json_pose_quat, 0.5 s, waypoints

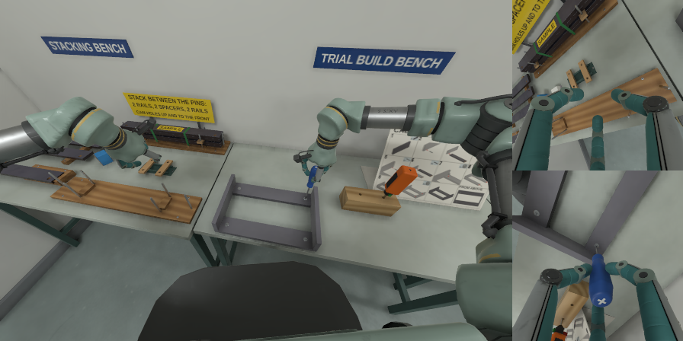R 515 -245 164, 4 -1 -100, 97 -25 4, 24, tips 0 -17 146, 18 11 146, -18 11 146. L 564 331 248, 54 8 -84, -22 -95 -23, 48, tips 0 31 146, 28 -16 147, -28 -16 146. Base. Camera 107 -5 621, 70 -5 -71, -7 -100 0
{"right": {"position": [0.515, -0.245, 0.164], "rotation": [0.016, 0.792, 0.610, 0.015], "gripper": 0.024, "thumb": [0.000, -0.017, 0.146], "index": [0.018, 0.011, 0.146], "middle": [-0.018, 0.011, 0.146]}, "left": {"position": [0.564, 0.331, 0.248], "rotation": [0.080, -0.948, 0.138, -0.275], "gripper": 0.048, "thumb": [0.000, 0.031, 0.146], "index": [0.028, -0.016, 0.147], "middle": [-0.028, -0.016, 0.146]}, "base": [0.000, 0.000, 0.000]}

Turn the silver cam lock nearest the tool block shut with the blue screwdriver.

{"right": {"position": [0.517, -0.242, 0.157], "rotation": [0.019, 0.974, 0.224, 0.004], "gripper": 0.010, "thumb": [0.000, -0.001, 0.137], "index": [-0.004, 0.000, 0.133], "middle": [0.004, 0.001, 0.133]}, "left": {"gripper": 0.047, "index": [0.028, -0.016, 0.146]}}
